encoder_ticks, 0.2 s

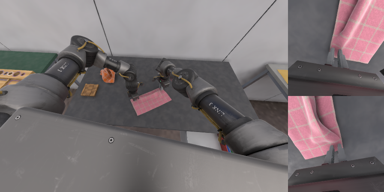R joints 72 -20 -144 19 -52 36 22, 618 -32 825, -1 1 -100, 80 60 0, 12. L joints 81 18 -124 94 -54 -11 112, 465 169 825, 0 0 -100, -80 -60 0, 12. Torso joints 841. Base. Head 12 60. Camera 115 14 1520, 49 10 -87, 21 -98 0
2868,1822,413,2259,1454,2458,2301,12,2965,2254,639,3122,1435,1918,3328,12,841,0,0,2048,2185,2731

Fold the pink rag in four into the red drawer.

2864,1822,373,2270,1495,2475,2344,12,2958,2252,636,3113,1441,1915,3322,12,845,0,0,2048,2185,2731
